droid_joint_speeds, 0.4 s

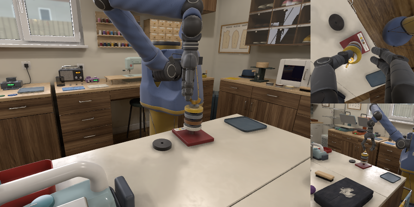R joints 7 133 3 124 -71 41 2, 484 -533 1063, -1 1 -100, -61 79 2, 50, tips 0 -38 176, 15 35 178, -15 35 178. Torso joints 495. Base. Camera 920 -1146 1242, -69 67 -29, 69 72 1

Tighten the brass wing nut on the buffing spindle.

[-0.13, 0.06, 0.16, 0.05, 0.12, -0.02, -0.25, 0.67, 0.000, 0.000, 0.000, 0.000, 0.000, 0.000, 0.000, 0.000, 0.000, 0.000, 0.000, 0.000, 0.000]
